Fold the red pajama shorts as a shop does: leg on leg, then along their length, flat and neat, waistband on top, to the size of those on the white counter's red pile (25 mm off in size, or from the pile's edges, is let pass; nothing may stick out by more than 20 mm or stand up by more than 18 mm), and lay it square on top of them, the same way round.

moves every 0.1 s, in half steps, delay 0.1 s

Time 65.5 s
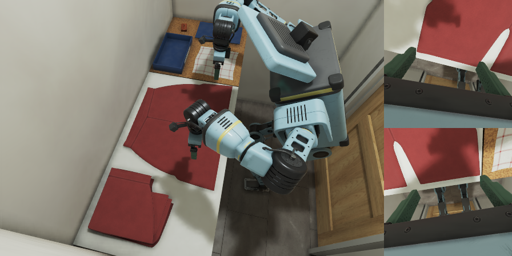C558 R528700460500600501517500599110e555658531 L501709364499600500516500599110e559649313

hold
B500499502
B499495507
B498490513
B498485520
B498480526
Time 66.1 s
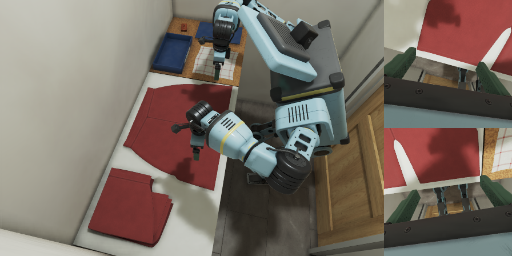C558 R528700460500600501513499599110e553658532 L505709363499600500512500599110e564649314

B497476532
B497473537
B497470542
B496468545
B496466547
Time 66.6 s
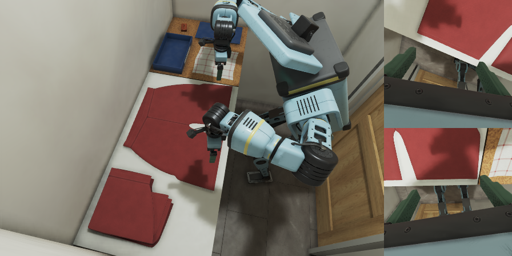C558 R528700460500600501498499600110e542658534 L520709360499600500497500600110e586649320

B496464549
B496463550
B496463549
B496464549
B496466547
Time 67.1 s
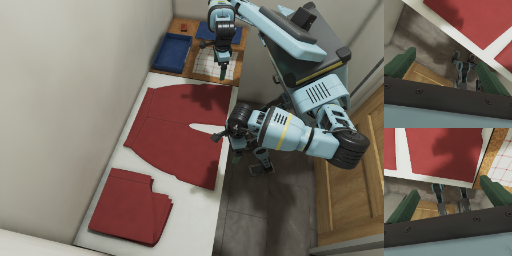C558 R529700459499600500479499598110e529658535 L539709360499600500478500598110e612649333

B497468544
B497471540
B497473537
B497477531
B497482525
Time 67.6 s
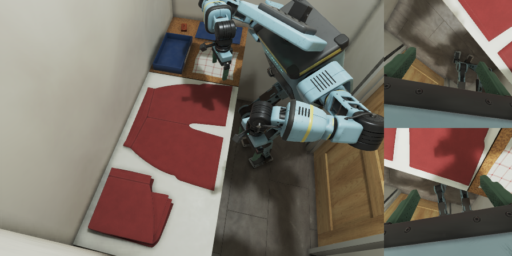C558 R530700459499600500465500594110e518658534 L555709362499600500464500593110e631649347

B498487519
B499491513
hold
hold
hold
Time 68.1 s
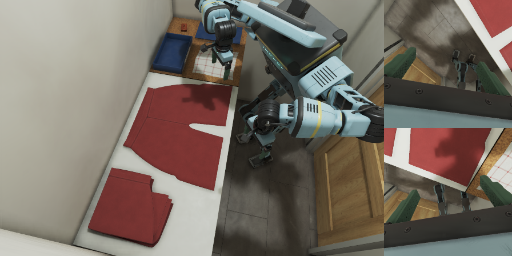C558 R530700459499600500461500592110e515658533 L559709363499600500460500592110e635649351

hold
hold
R481504506500504503496
R462508512499506504492
R449512515498508506500
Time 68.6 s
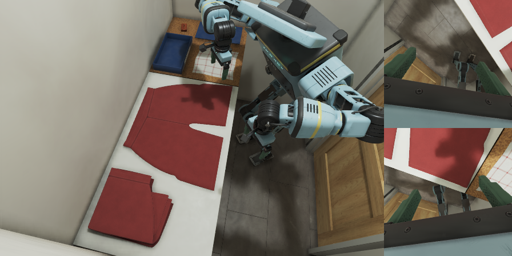C558 R526701460498600500463499593102e515659535 L559709363499600500460500592110e635649351

R442514515499510509494
R435516517499512509500
R431518519499514509493
R427522519499514512500
R423526521499514512492e496512522
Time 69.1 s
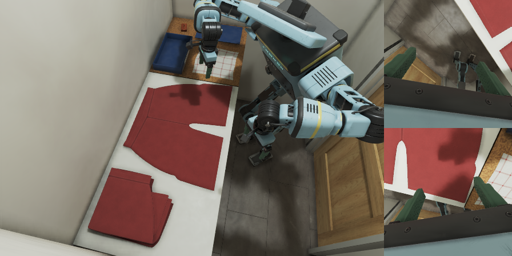C558 R508706465489599500475498597089e513663541 L559709363499600500460500592110e635649351

R420530521498514513500e497512525
R418532522498516513493e496516519
R416534521498516513500e495520514
R417536519498516513492e495522514
R419540520498518513500e496518509
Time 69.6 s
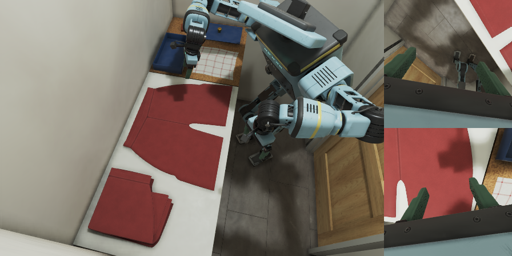C558 R485715471478597500490497599066e512667546 L559709363499600500460500592110e635649351

R419542520498518513492
R418540517498516513500
R419542516498516513492
R425542515498516513500
R429544513498516513496
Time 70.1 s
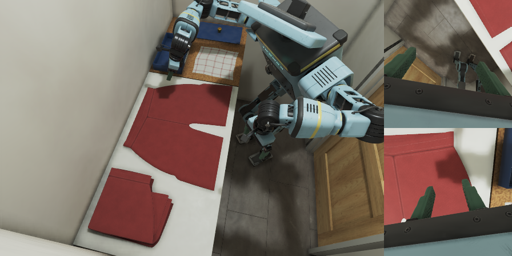C558 R463727476467594503506499600050e510674545 L559709363499600500460500592110e635649351

R432542512499514512500
R436544510501510508496
R441546509500508507500
R447544508500508507497
R453542508501508506500
